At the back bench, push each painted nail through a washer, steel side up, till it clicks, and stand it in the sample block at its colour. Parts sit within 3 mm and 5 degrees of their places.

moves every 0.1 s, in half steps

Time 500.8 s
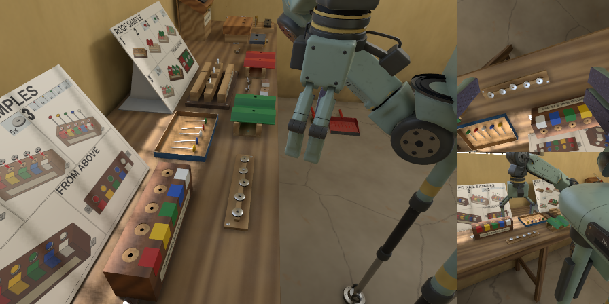C538 R533559338500600500456500410120e543537419

hold
B496503500
B486510500
B475517500
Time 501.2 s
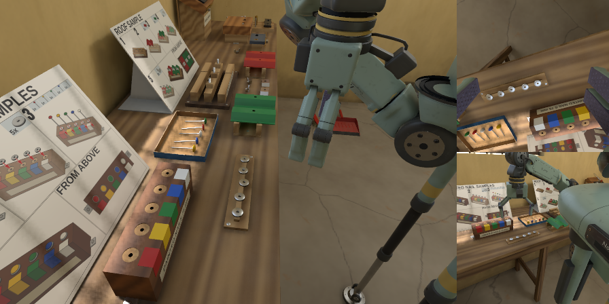C538 R535559334500600500456500410120e545537416

B472519500
B480514500
hold
hold
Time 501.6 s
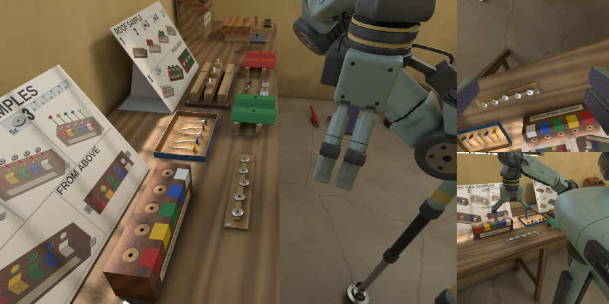C538 R539559326500600500456500410120e550537407

hold
hold
hold
hold
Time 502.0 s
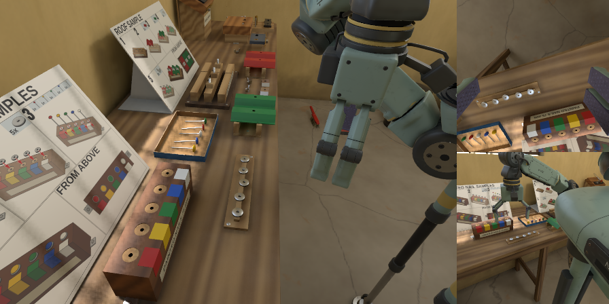C538 R539559327500600500456500410120e550537408

R496502503500508500460
R493504505500520500460
R481508511500534500460
R470514518500546500460
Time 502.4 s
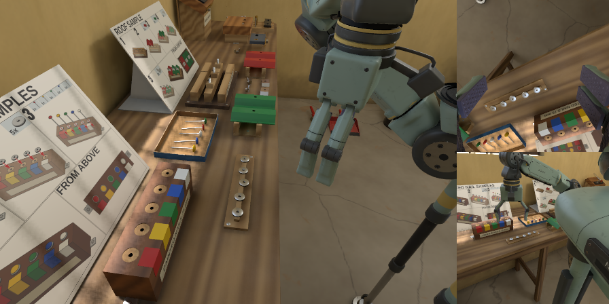C538 R536561328500600500440500420103e552536409

R456526529500552500460
R443536537500554500460
R431548542500556500460
R430560544500556500460
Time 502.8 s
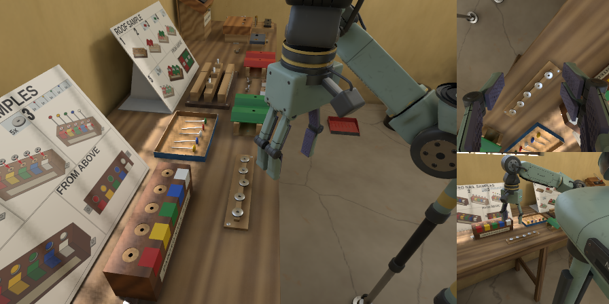C538 R523570337500600500412501452066e556537415

R431572542500556500462
R435582540500554502500e498536527
R446590534500552502500e488552526
R459592526500548502500e489546520
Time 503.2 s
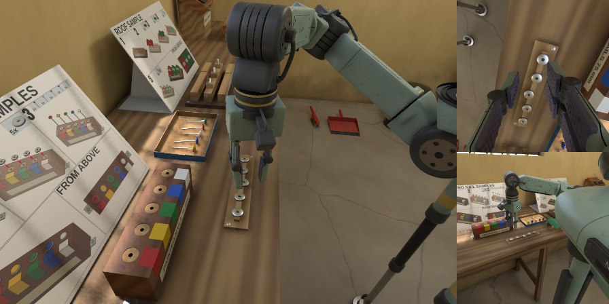C538 R510588345501600500400501491033e555545421

R474582516500538502500
R485566508500530502500
R492544503500520500500
R498526502500510500500
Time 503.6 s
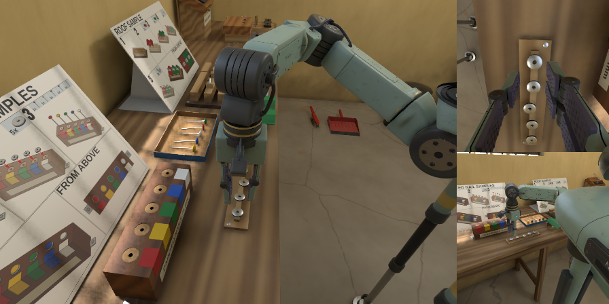C538 R507601347501600500401501511033e554550423

R500512500500504502500
hold
hold
hold
R500508498
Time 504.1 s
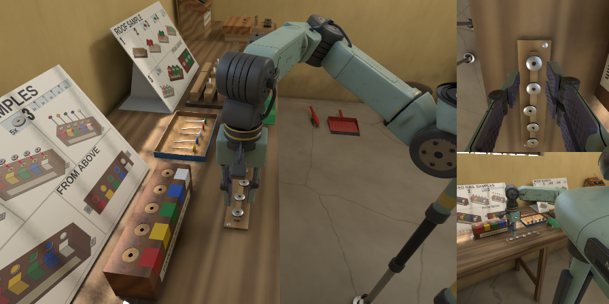C538 R507602347500600500401500513033e554550423

R497518494
R497528490
R497534490
R497530492
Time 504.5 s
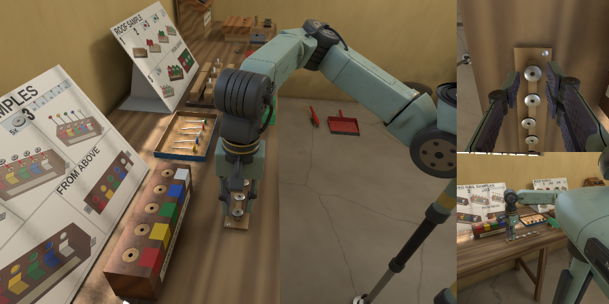C538 R506609345500600500401500513033e552552423

R499520496
hold
R500502500
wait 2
R500502500
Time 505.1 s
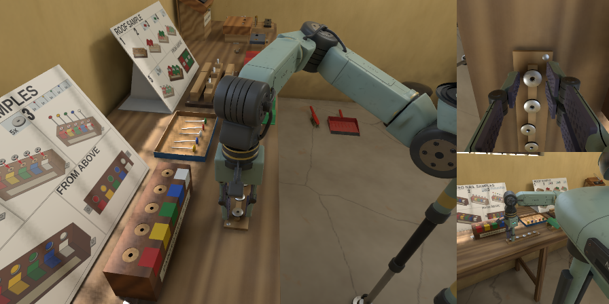C538 R506611345500600500401500512033e552554423

hold
hold
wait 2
R500500500498500500487
hold
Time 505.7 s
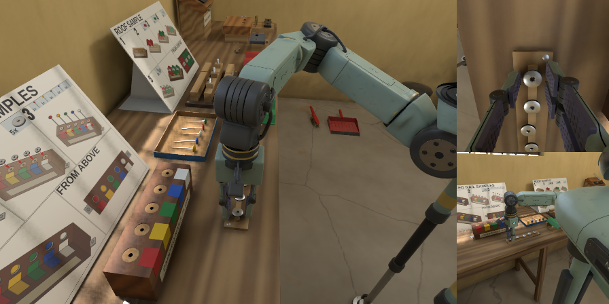C538 R506611345500600500401500513028e552554423

hold
hold
hold
hold
R500492500
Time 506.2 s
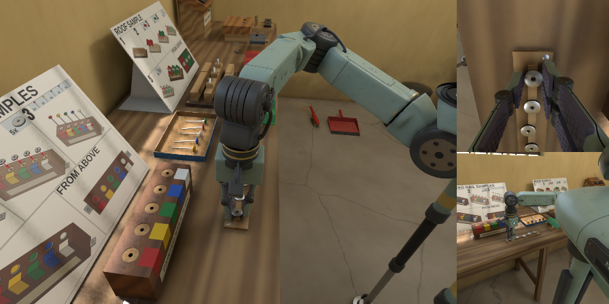C538 R506611345500600499401500512022e552554423

R498478498
R484456488
R468432474
R450426459
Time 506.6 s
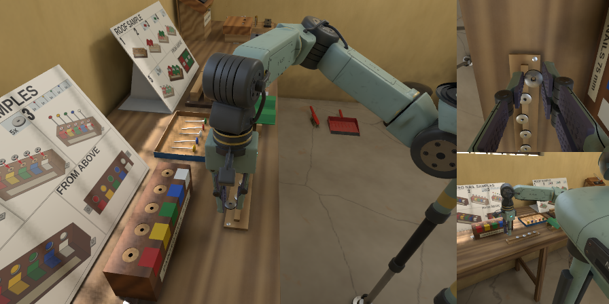C538 R501599341500600499401500513022e550550419

R429434444
R413450430
R404466423502500500500
R402482421
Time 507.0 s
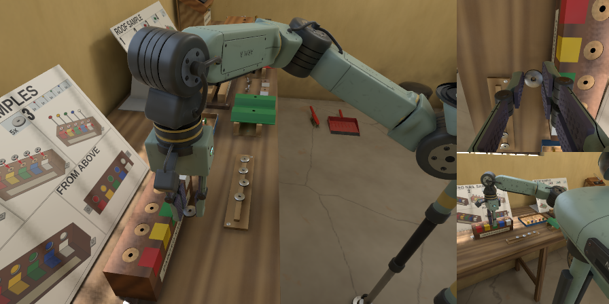C538 R482589325501600500401501513022e539546398

R404494421
R418506433
R434516449
R453520466
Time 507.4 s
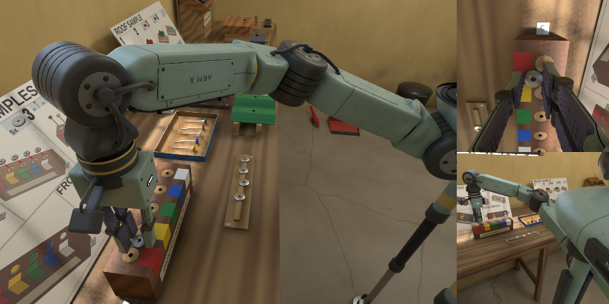C538 R467590313502600500401501512022e530550373

R473518480
R487512492
hold
R498502500
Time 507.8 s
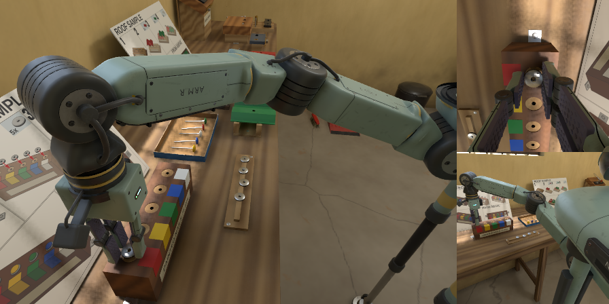C538 R463592310500600500401500512022e529552368

hold
hold
R500504502
R498508502
R498512502
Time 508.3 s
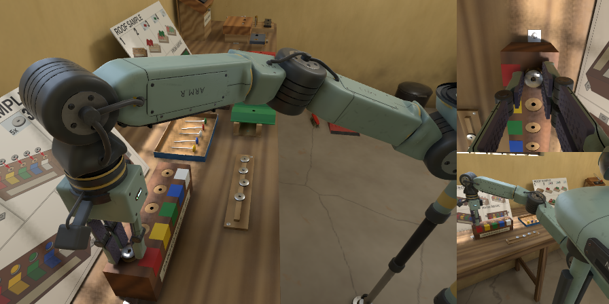C538 R463593311500600500401500512022e529552368

R500512502
R500508502
hold
hold
hold
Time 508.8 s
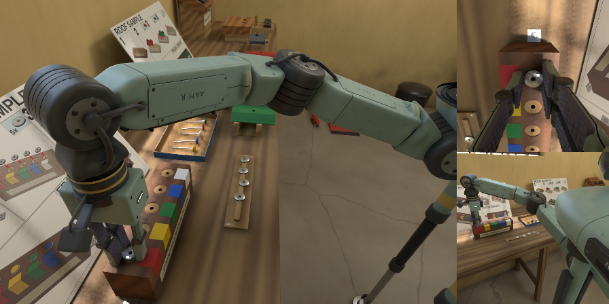C538 R463594311500600500401500512022e529553369

R500502500500500500511
hold
hold
hold
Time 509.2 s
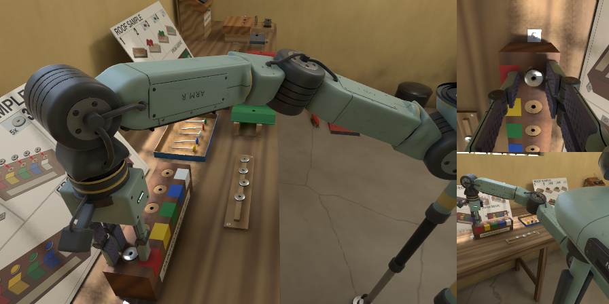C538 R463594311500600500401500512033e529553369

R498500500
R503492504
R512482510
R528470528
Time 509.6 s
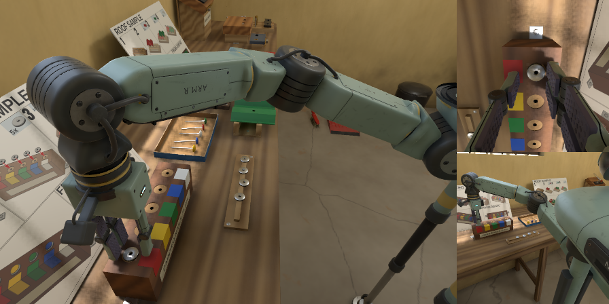C538 R465592313500600500401500512033e529552371

R547468548
R564476568
R576490578
R580500579
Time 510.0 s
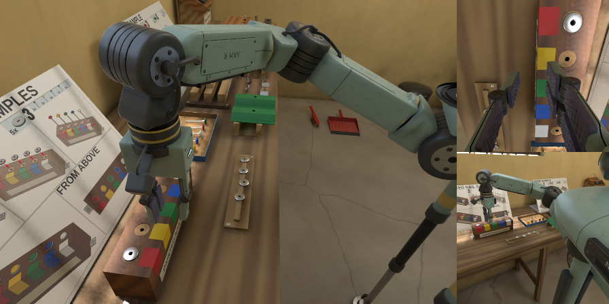C538 R479588327499600500401499513033e536547391

R582508581
R580516581
R580526581
R575536574
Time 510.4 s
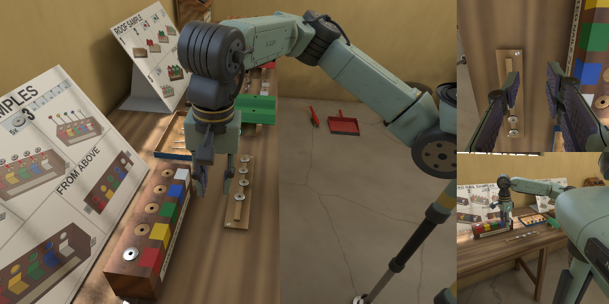C538 R495591343499600500401499513033e549546414

R568546567
R552552553
R536552537
R521540521500500498500
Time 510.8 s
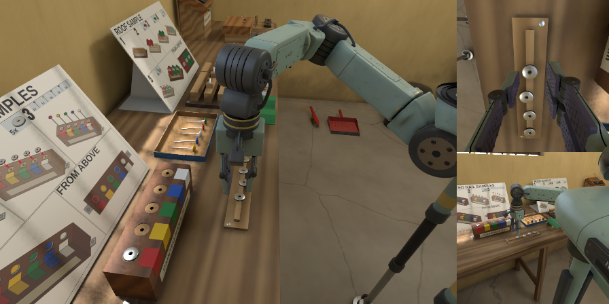C538 R507603355500600500401500513033e559551428

R509524509
R503510504
hold
hold
hold
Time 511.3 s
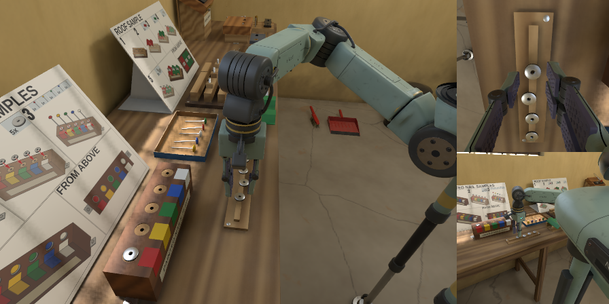C538 R508605356500600500401500513033e560553429

R500506500
R500512500
R500518500
R502522500
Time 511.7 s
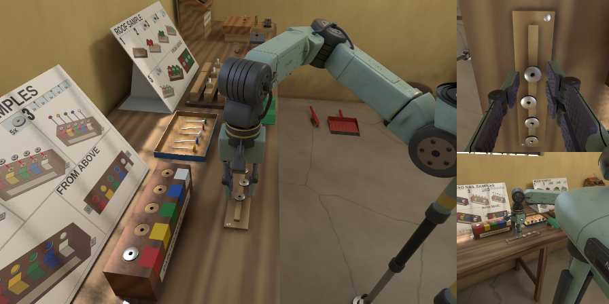C538 R508608356500600500401500513033e559554430

R502520500
R500514500
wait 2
R500500500
hold
R500500500500500500486
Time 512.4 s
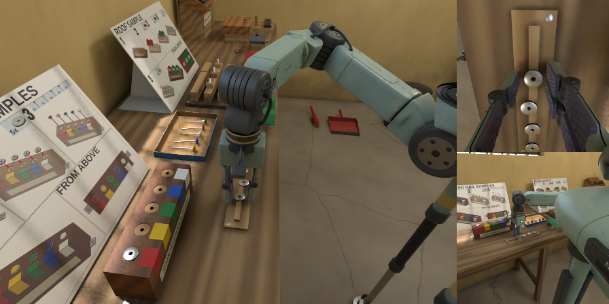C538 R508611356500600500401500512033e559555430

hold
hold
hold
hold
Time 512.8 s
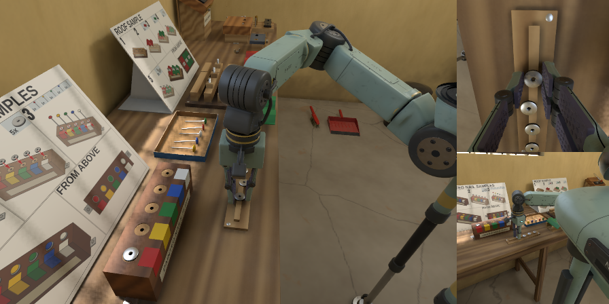C538 R508611356500600500401500512022e559555430

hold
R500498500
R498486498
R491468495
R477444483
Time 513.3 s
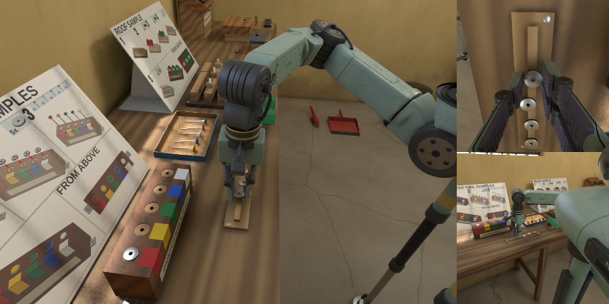C538 R507607355500600500401500513022e559553429

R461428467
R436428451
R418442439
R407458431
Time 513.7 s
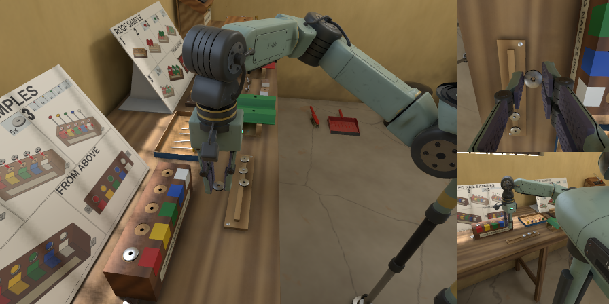C538 R494592346501600500401501512022e549547415

R402472423
R404488425
R409500430500502502500
R423512442
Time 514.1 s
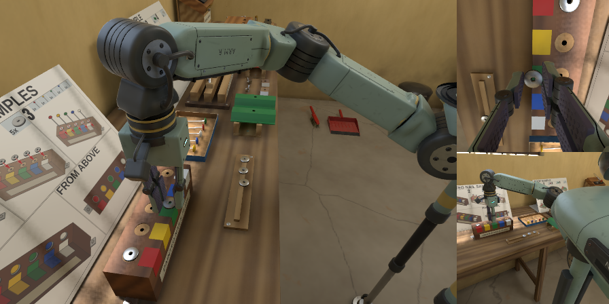C538 R475588331502600500401502513022e535548391

R443520458
R464518475501500504500
R480516487
hold
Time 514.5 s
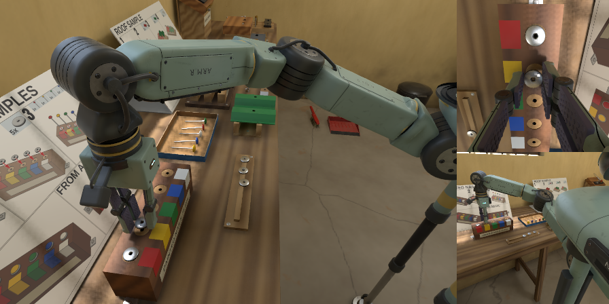C538 R464592323501600500401501513022e531551380

hold
R500500500
hold
hold
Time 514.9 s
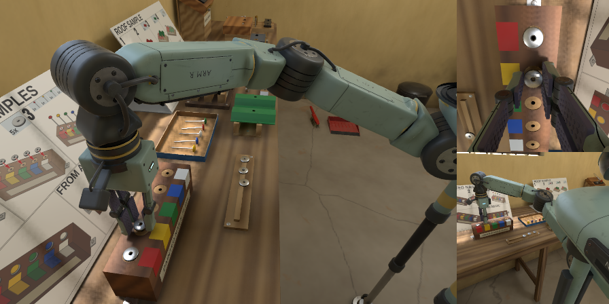C538 R464592323500600500401500513022e531551380

R500506500
R500510500
R500512500
R500510500
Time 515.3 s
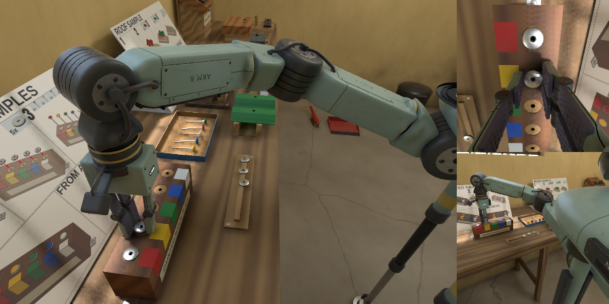C538 R464594323500600500401500513022e531552381

R500506500
hold
hold
R500502500500500500511
hold
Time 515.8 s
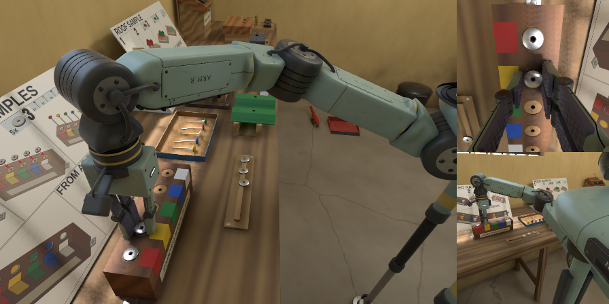C538 R464595323500600500401500513022e531552381

hold
hold
R498502500
hold
R502496502
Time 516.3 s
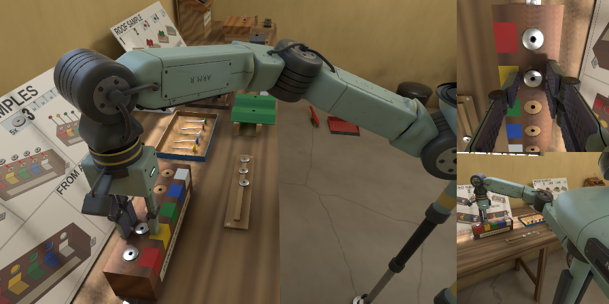C538 R464594323500600500401500513033e531552381

R507486505
R519476519
R538468539
R559472556
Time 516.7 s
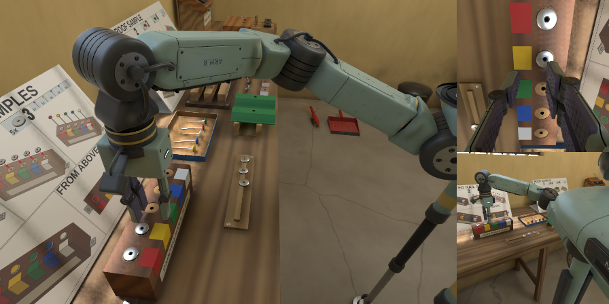C538 R469590327500600500401500513033e534549387

R573484570
R580496577
R585504583
R585512583
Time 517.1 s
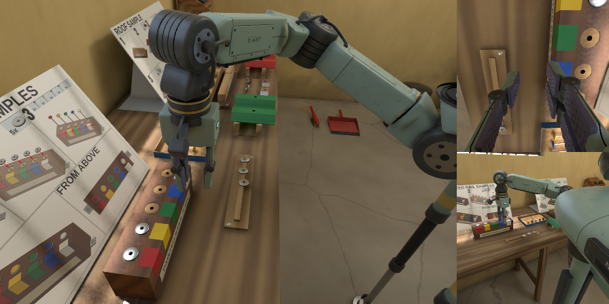C538 R486588343499600500401499513033e545546409

R584522579
R580532577
R575542572500498498500
R561548558
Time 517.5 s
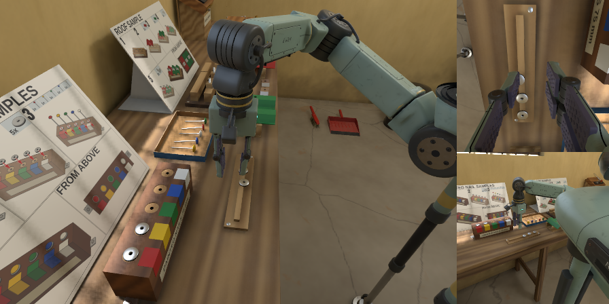C538 R505596361499600500401499512033e561549428

R547554546
R528544528
R516532514
R507518505
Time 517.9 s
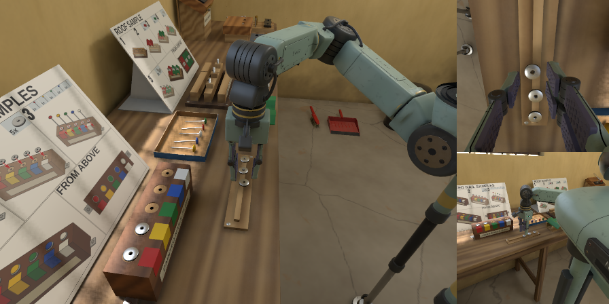C538 R510604367500600500401500512033e568554436

hold
hold
hold
R500506500
R498512500
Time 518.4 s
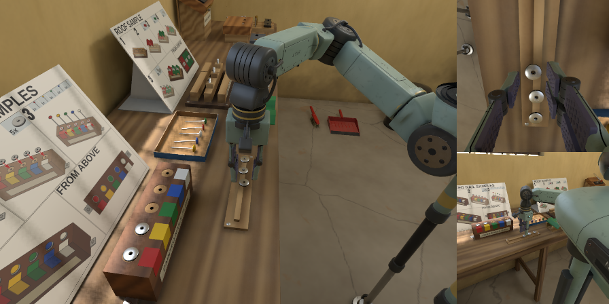C538 R511605367500600500401500512033e568554436

R498518500
R500522500
R500520500
R500514500
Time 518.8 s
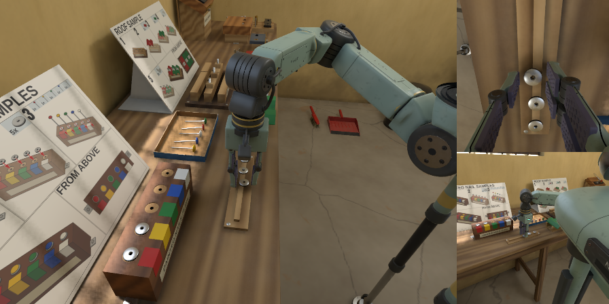C538 R510610367500600500401500512033e568556437

R500506500
hold
R500500500
hold
R500500500500500500486
hold
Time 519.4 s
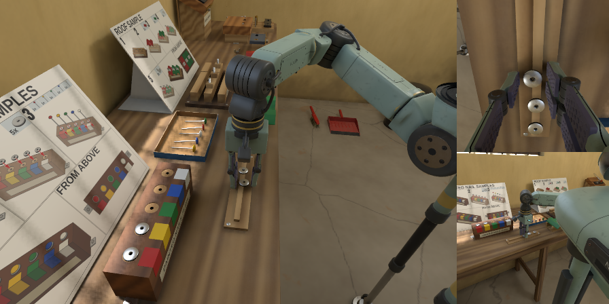C538 R510611367500600500401500512033e568557437

hold
hold
R500498500
R498484498
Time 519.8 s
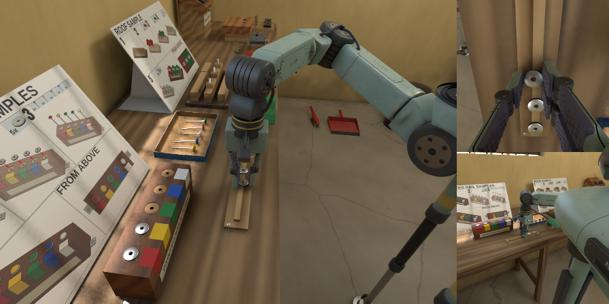C538 R510611367500600500401500512022e568556437

R493468495
R477444483
R457426470
R434428451
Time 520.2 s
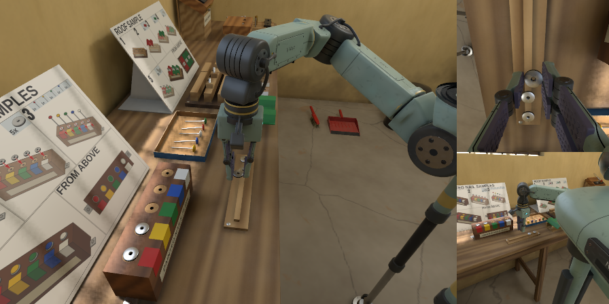C538 R505599363500600500401500513022e563551432

R416440437
R405460431
R398474426500502502500
R399488428
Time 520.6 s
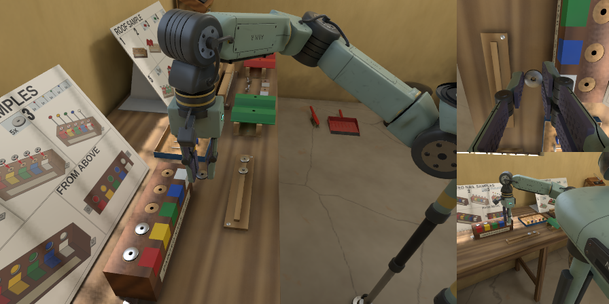C538 R485589349501600500401501513022e546547412

R407500433
R423512444
R439518456
R462518473
